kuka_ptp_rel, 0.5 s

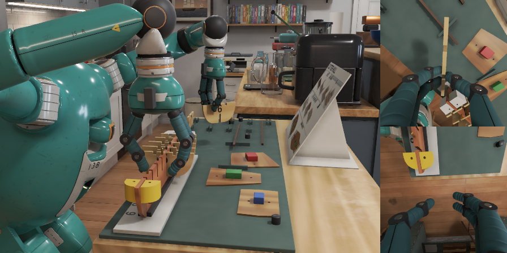R joints 114 108 -69 98 108 -104 20, 435 -466 166, 2 1 -100, 100 0 2, 34, tips 0 -26 145, 12 25 146, -12 25 147. L joints 131 66 -77 106 -66 99 24, 457 143 153, -3 4 -100, 69 -72 -5, 1, tips 0 10 145, 12 -8 146, -12 -8 146. Torso joints 380. Base. Camera 594 -1109 384, -16 96 -23, 99 16 0

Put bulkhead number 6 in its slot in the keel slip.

R: PTP_REL {A1 0.00, A2 -0.01, A3 0.00, A4 0.06, A5 0.00, A6 0.01, A7 0.06}
R: GRIP(34.2)
L: PTP_REL {A1 4.69, A2 -14.55, A3 1.36, A4 -3.40, A5 1.78, A6 -0.74, A7 0.59}
L: GRIP(0.0)
